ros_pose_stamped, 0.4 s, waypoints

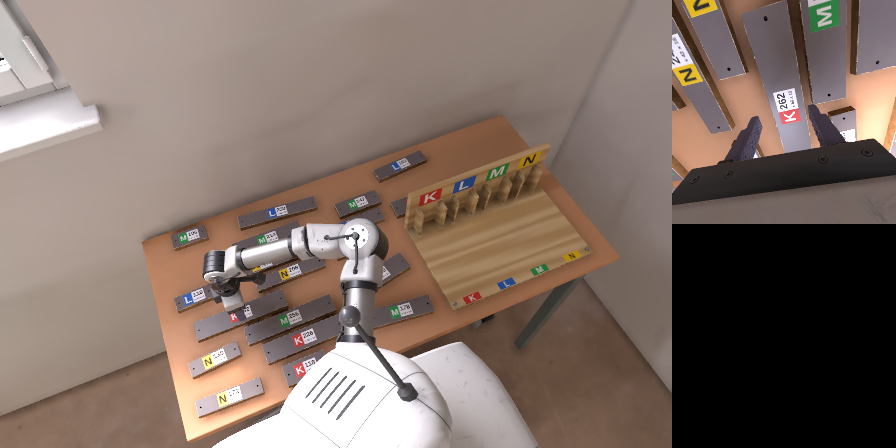R 686 143 66, 0 0 -100, -100 0 0, 65. Base. Camera 58 45 1322, 51 -16 -84, -37 -93 -5
pose: {position: {x: 0.6865, y: 0.1426, z: 0.0656}, orientation: {x: 0.707, y: -0.707, z: 0.000, w: 0.001}}
gripper: {position: 0.0654}
base: {forward: 0.0000, left: 0.0000, turn_left: 0.000}

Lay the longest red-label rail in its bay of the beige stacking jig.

pose: {position: {x: 0.6839, y: 0.1473, z: 0.0203}, orientation: {x: 0.708, y: -0.706, z: 0.000, w: 0.001}}
base: {forward: -0.0001, left: -0.0002, turn_left: 0.000}
